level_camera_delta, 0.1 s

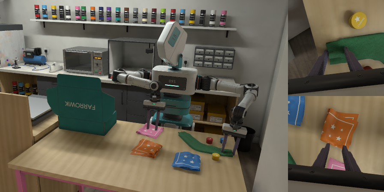R 75 635 1296, -5 98 -21, -97 0 26, 41. L 530 732 1209, -9 100 2, -96 -9 27, 53. Base. Camera 747, 1 32 95, 100 -4 0

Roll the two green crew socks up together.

R500500499 L494502501500500500483 B500500500
